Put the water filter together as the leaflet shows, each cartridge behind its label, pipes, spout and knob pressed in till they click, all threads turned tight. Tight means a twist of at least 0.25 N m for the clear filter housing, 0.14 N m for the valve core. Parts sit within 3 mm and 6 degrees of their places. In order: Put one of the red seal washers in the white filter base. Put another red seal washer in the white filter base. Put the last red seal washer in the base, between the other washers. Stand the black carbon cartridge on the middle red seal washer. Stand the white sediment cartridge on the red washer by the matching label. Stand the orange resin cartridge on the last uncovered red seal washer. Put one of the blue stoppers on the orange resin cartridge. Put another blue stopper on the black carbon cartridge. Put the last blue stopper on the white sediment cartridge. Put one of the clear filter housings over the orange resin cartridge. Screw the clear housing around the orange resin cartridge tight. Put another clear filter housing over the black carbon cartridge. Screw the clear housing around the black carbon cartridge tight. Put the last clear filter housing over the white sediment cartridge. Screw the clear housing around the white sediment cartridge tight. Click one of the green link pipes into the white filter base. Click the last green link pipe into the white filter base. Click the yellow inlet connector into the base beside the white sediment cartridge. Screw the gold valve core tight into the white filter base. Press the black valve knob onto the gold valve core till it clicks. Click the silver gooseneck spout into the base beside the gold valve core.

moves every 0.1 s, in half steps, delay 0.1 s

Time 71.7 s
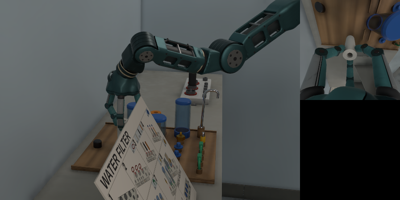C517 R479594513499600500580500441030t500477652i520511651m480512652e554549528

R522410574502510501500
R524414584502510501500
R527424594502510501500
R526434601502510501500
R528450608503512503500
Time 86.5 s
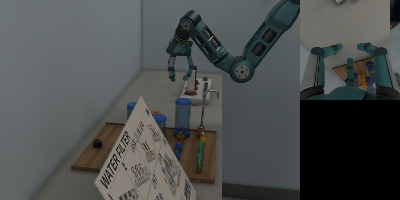C517 R526591625498600502544503410045t500469652i526515653m473515653e586577605

R450506378499498502500
R452506380
R452504380499498502500
R454502379
R457500379500498500500
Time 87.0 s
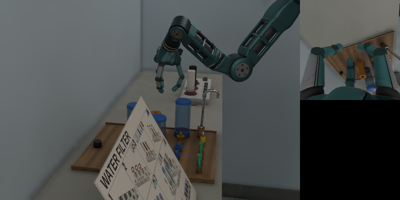C517 R513593592497600502545503411045t500469652i526515653m473515653e578572589

R461498377498500499500
R469496378498502499500
R479496384497504497500
R486498395497506497500
R491504420497506497500
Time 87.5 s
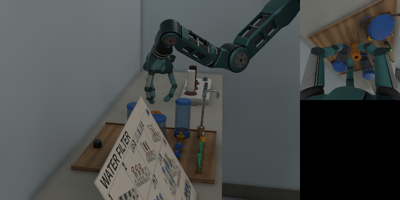C517 R505592560499600501543502410045t500469652i526515653m473515653e569559572

R496512448
R498514475497502500500
R498510493
hold
hold
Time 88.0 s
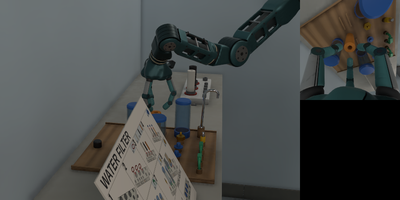C517 R504595550500600500541500409045t500469652i526515653m473515653e567553565

hold
R502508501
R502518501
R502526501
R500530500
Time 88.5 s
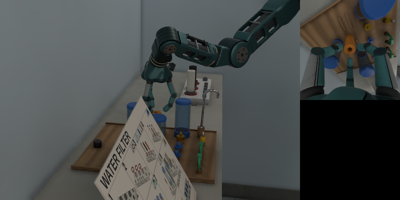C517 R504598551500600500541500409045t500469652i526515653m473515653e567554566

R500528500
R500522500t500502500i497498500m503499500
R500514500t500504500i495497500m504497500
R500508500
Rt500504500i495497500m505497500
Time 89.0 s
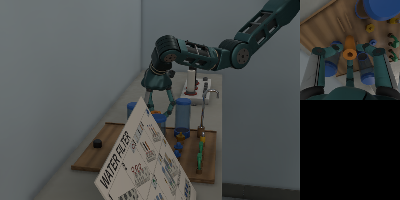C517 R504603551500600500541500409038t500472652i523513653m476514653e568555566

Rt500504500i495497500m505497500
Rt500504500i495497500
Rt500501500i498499499m502499499
Rt500506497i491495495m509495495
Rt500512495i483490491m517490491
R500498500t500516493i479488488m521488489
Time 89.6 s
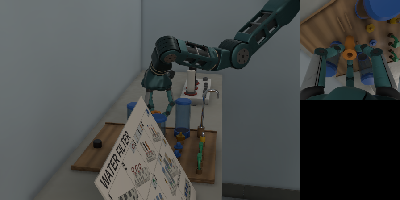C517 R504604551500600500541500409031t500475652i520511653m479512653e568555566

R500486500
R502474504
R504462524
R508458550502498501500
R511464581502498504500
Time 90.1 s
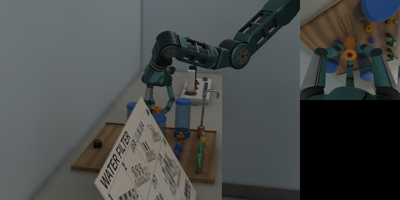C517 R504599552500600500541500409029t500476652i519511652m480511652e568555567

R514476605502496504500
R516486619
R517490623502498501500
R520492623502500501500
R522494622502502501500
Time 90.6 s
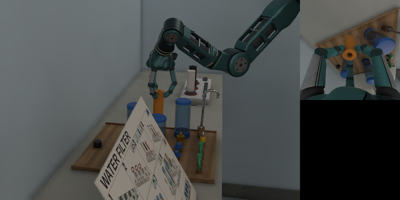C517 R508593580497600501543502410029t500476652i519511652m480511652e573566581

R523496623502506501500
R526496623501506498500
R527496621501506498500
R530496621501506498500
R531496622501506498500
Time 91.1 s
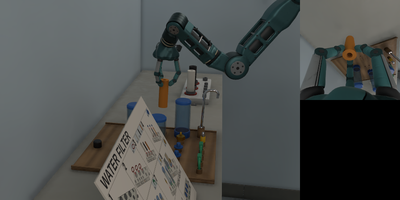C517 R514591613497600501540502408029t500476652i519511652m480511652e577572598

R533494620500506500500
R533494620500506500500
R531494619501506498500
R530494621501506498500
R527494621502504501500
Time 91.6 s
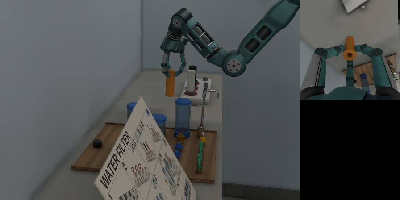C517 R523590645498600501535502406029t500476652i519511652m480511652e580573613

R526492623502504501500
R524492621502504501500
R524492621502504501500
R528494619502506501500
R537492619
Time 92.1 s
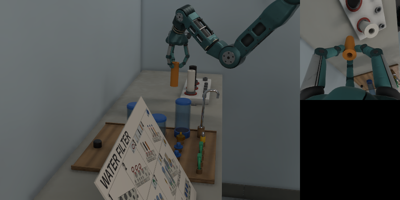C517 R530589678497600501531502405029t500476652i519511652m480511652e582568630

R548492615501504498500
R561492605501506498500
R572492595498506499500
R575494582498504499500
R569498567500504497500
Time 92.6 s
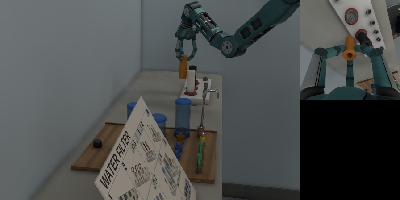C517 R544587707499600500526501404029t500476652i519511652m480511652e587562646

R554506547
R537512528500502500500
R518512512
R505508504
R500504500501500498500
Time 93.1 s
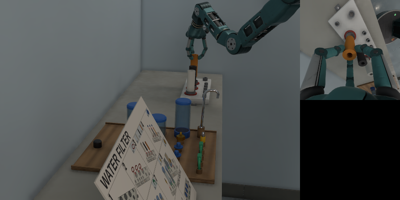C517 R556589719499600500524500403029t500476652i519511652m480511652e593560652

hold
hold
hold
R500502497
R501508496502500501500t500515493i481488489m519488490
R500512497
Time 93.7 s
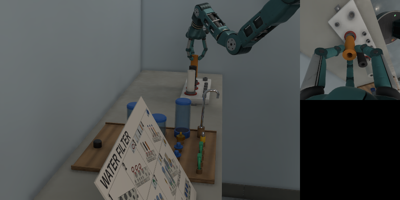C517 R556590719500600500524500403029t500476652i519511652m480511652e593561652

R500516497
R500520500
R500524500
R500524500
R501520498
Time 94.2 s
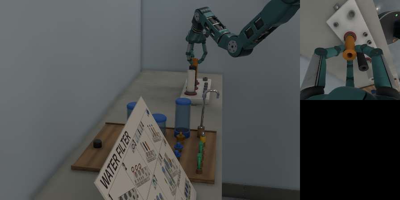C517 R556595719499600501524501403029t500476652i519511652m480511652e594563650

R500514500
R500506500
R500502500
hold
hold
